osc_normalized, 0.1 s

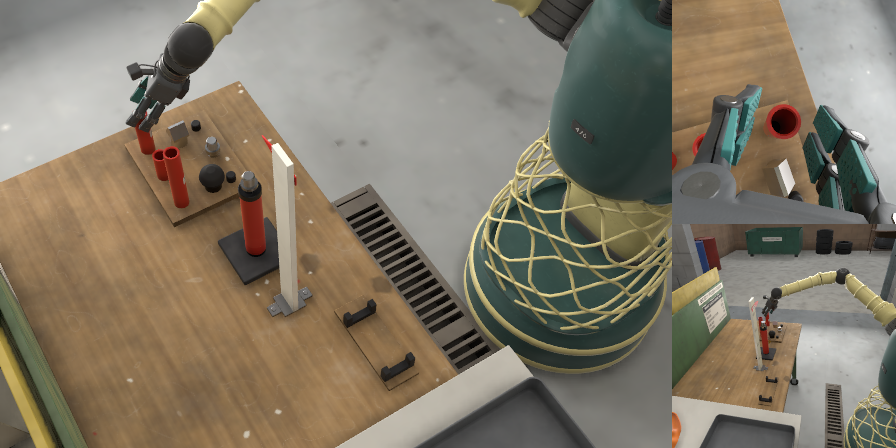R 929 -589 146, 43 -33 -84, -61 -80 0, 54. Base. Camera 1371 641 1577, -35 -44 -83, -80 60 2

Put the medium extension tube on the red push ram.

[0.020, -0.014, -0.034, 0.000, 0.000, 0.000, 0.03, 0.000, 0.000, 0.000]
